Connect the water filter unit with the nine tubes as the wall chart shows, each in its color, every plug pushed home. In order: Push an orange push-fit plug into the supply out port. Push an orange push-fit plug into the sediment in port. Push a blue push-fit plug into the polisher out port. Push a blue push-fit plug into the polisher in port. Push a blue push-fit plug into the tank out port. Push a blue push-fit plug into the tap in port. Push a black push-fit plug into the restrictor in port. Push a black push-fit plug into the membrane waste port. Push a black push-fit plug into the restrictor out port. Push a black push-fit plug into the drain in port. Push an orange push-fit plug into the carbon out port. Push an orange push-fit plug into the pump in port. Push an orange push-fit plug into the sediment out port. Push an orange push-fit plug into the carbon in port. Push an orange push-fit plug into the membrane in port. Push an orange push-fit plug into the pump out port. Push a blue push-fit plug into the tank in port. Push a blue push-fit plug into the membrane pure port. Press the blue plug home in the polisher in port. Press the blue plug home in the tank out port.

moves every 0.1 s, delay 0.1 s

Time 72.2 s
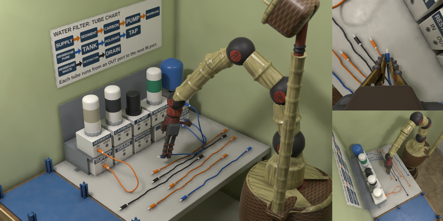C530 R501837743483598496480500598012e576695707

R517492545500535499500
R518497547501535499500
R519500549501535499500
R517502549501534500500
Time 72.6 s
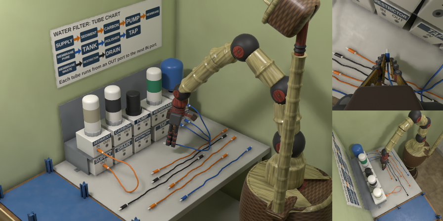C530 R508835762483599504530501595012e580694712

R511508548501530500500
R503512545501525499500
R495515536501516499500
R490514525501508500500
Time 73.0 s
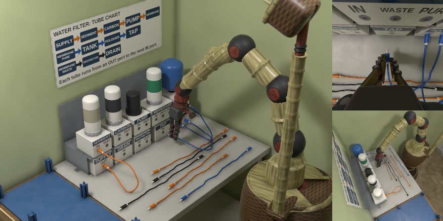C530 R511839782487599510566501575012e578698721

R493508511
hold
hold
hold
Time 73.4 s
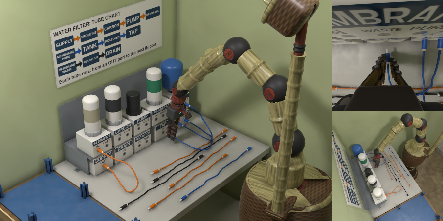C530 R509842786487599511569500573012e575702725

hold
hold
R500500500
R500499500
